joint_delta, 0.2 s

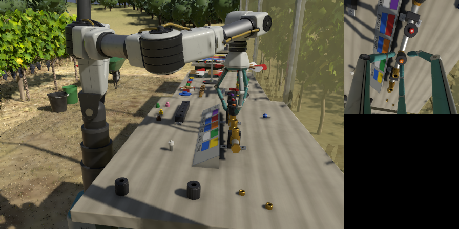R joints 91 49 -77 90 -93 100 -116, 568 -228 99, 0 0 -100, 91 -41 0, 40, tips 0 -27 199, 23 13 199, -23 14 199. Torso joints 302. Base. Camera 328 -1156 387, 2 95 -31, 100 -2 0

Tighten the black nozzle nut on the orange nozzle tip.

R501500499500500500155501t500500500i500500500m500500500
